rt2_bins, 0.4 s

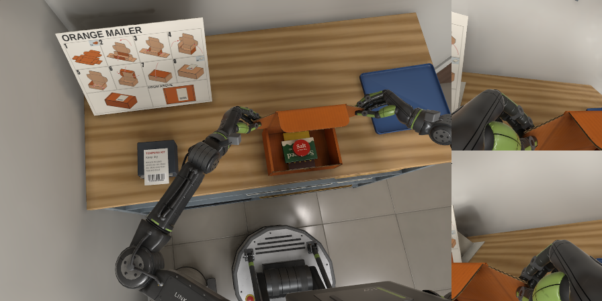R 574 -161 176, 4 82 -57, 100 -4 1, 0, tips 15 40 124, 20 54 125, 4 53 125, -13 50 122, -27 51 109. L 572 147 175, 5 -81 -58, -100 -5 -2, 0, tips 15 -40 124, 21 -54 125, 5 -53 125, -12 -51 122, -27 -51 109. Base. Camera 284 280 1026, 24 -4 -97, -11 -99 1

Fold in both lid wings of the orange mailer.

0 117 133 127 130 129 97 255 128 128 128 128 128 128 128 128 128 128 128 128 128 128 128 118 124 128 127 128 159 255 128 128 128 128 128 128 128 128 128 128 128 128 128 128 128 128 128 128
